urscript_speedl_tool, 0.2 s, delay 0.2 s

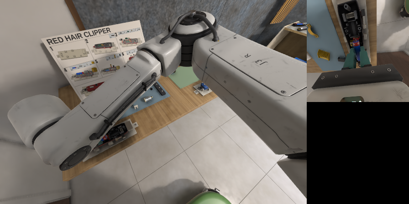R -212 399 109, -6 99 10, 49 12 -86, 17. Base. Head -28 54. Camera 1298, 0 81 58, 100 0 0

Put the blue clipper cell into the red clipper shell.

speedl(in_tool([-0.002, 0.002, 0.005, 0.00, 0.00, 0.00]), a=5)
rq_move(219)
set_base([0.000, 0.000, 0.00])
set_head([0.00, 0.00])
